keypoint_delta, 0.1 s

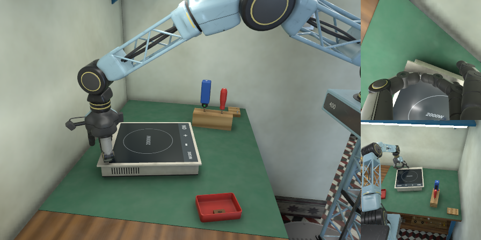R -232 475 705, -3 100 8, -42 -9 90, 1, tips 0 -14 158, 30 95 176, 0 10 161, -30 95 176. Base. Camera 557, 2 43 90, 100 -4 0

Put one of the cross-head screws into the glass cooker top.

R499503500499499504503500496t500505498i500500500m500494496r500500500 B500500500
